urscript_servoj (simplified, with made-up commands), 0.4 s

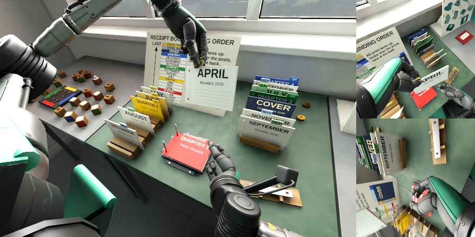R joints 65 16 -94 122 1 -77 -140, 395 173 859, 58 81 -4, 34 -28 -90, 15, tips 15 32 124, 24 61 125, 6 62 125, -10 40 66, -21 39 59. L joints 108 71 -78 94 110 -86 34, 499 281 1037, -40 -43 -81, -91 11 40, 0, tips 14 -40 124, 22 -53 126, 5 -53 125, -10 -42 56, -22 -42 51. Torso joints 191. Base. Head 38 36. Camera 152 54 1240, 52 50 -70, 60 -79 -12
right: servoj([1.1337, 0.2727, -1.6357, 2.1248, 0.0230, -1.3490, -2.4451])
right: rq_move(215)
right: set_thumb([0.015, 0.032, 0.124])
right: set_index([0.024, 0.061, 0.125])
right: set_middle([0.006, 0.062, 0.125])
right: set_ring([-0.010, 0.040, 0.066])
right: set_little([-0.021, 0.039, 0.059])
left: servoj([1.8802, 1.2411, -1.3554, 1.6436, 1.9210, -1.4982, 0.5917])
left: rq_move(255)
left: set_thumb([0.014, -0.040, 0.124])
left: set_index([0.022, -0.053, 0.126])
left: set_middle([0.005, -0.053, 0.125])
left: set_ring([-0.010, -0.042, 0.056])
left: set_little([-0.022, -0.042, 0.051])
set_torso([0.191])
set_base([0.000, 0.000, 0.0000])
set_head([0.6628, 0.6232])

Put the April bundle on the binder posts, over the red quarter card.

right: servoj([1.1808, 0.3649, -1.7124, 2.1577, -0.2700, -1.2463, -2.4186])
right: rq_move(212)
right: set_thumb([0.015, 0.031, 0.124])
right: set_index([0.024, 0.062, 0.125])
left: servoj([1.8809, 1.2385, -1.3547, 1.6408, 1.9212, -1.4992, 0.5923])
left: set_thumb([0.016, -0.064, 0.114])
left: set_index([0.020, -0.040, 0.120])
left: set_middle([0.005, -0.042, 0.120])
left: set_little([-0.021, -0.041, 0.052])
set_base([0.000, 0.000, -0.0001])
